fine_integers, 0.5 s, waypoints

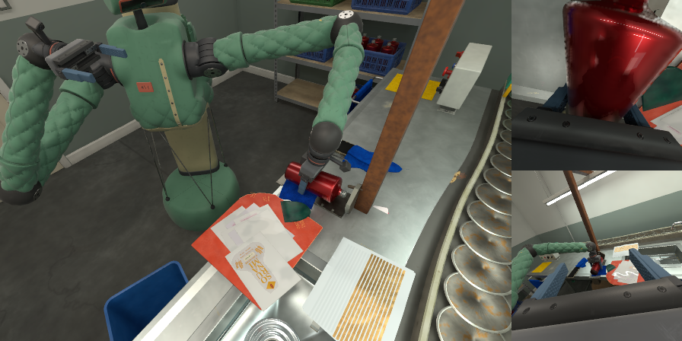R 528 32 1217, 40 91 -10, 91 -41 -9, 110. L 630 548 808, -11 -11 -99, 71 -70 0, 78. Camera 1176 352 1441, -71 3 -71, 10 99 -6
52839,3173,121734,-16226,-9485,-13842,11000,62981,54848,80756,28396,11842,-2257,7841

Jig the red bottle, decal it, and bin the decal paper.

52832,3213,121739,-16213,-9484,-13854,11000,62962,54871,81356,28400,11856,-2233,10041
